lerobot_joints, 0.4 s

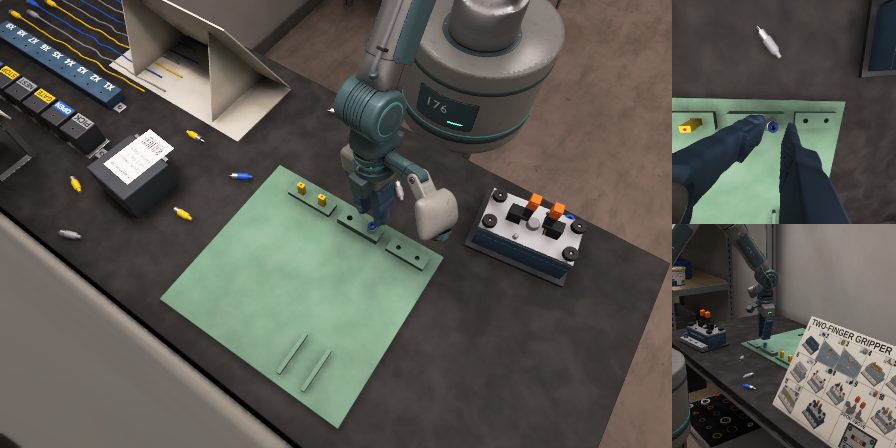R joints 1 33 111 16 35 2, 553 32 82, 4 16 -99, 27 95 16, 24. Torso joints 220. Base. Camera 948 195 810, -41 -27 -87, -53 85 -1
{"j1.pos": 0.8, "j2.pos": 32.8, "j3.pos": 110.6, "j4.pos": 16.1, "j5.pos": 35.2, "j6.pos": 2.1, "grip.pos": 27, "t1.pos": 219.9, "forward.pos": 0.0, "left.pos": 0.0, "turn_left.pos": 0.0}

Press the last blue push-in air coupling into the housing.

{"j1.pos": 1.1, "j2.pos": 34.8, "j3.pos": 110.6, "j4.pos": 16.9, "j5.pos": 32.9, "j6.pos": 1.4, "grip.pos": 27, "t1.pos": 219.9, "forward.pos": 0.0, "left.pos": 0.0, "turn_left.pos": 0.0}
